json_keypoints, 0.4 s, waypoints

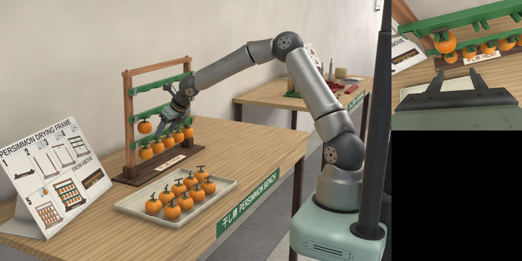R 715 -56 201, 55 -8 -83, -16 -99 0, 62. Base. Camera -226 1328 714, 48 -83 -29, -86 -50 0
{"arm": {"points": [649.1, -45.8, 301.2, 720.9, -15.0, 201.3, 708.1, -96.3, 200.9]}, "base": [0.0, 0.0, 0.000]}

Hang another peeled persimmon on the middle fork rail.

{"arm": {"points": [584.3, -24.9, 247.2, 660.5, -26.2, 145.8, 613.6, -93.8, 144.8]}, "base": [-0.1, 0.0, 0.000]}
